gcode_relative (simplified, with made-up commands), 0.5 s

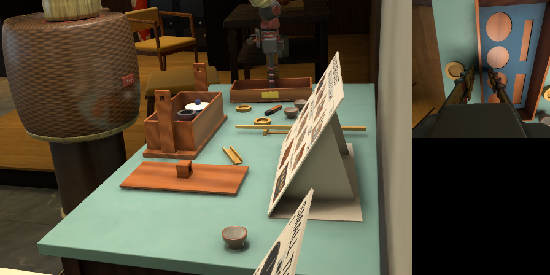R 453 613 821, 0 1 -100, 23 -97 -1, 36. Base. Camera 1029 -1159 1313, -42 84 -35, 90 42 -9

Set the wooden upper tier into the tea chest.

G91 G1 X-0.1 Y0.0 Z-0.7 A0.3 B-0.3 C0.0 S0.3
